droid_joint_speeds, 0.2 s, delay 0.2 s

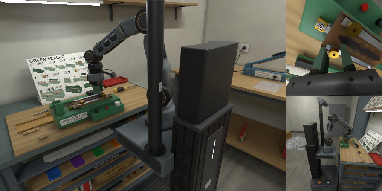R joints -25 4 120 0 56 165, 383 153 120, 0 0 -100, -64 77 0, 30. Torso joints 430. Base. Camera -452 576 467, 68 -62 -39, -68 -74 -2

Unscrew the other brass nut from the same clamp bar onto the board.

[0.00, 0.00, 0.00, 0.00, 0.00, 0.00, 0.87, 0.000, 0.000, 0.000, 0.00]
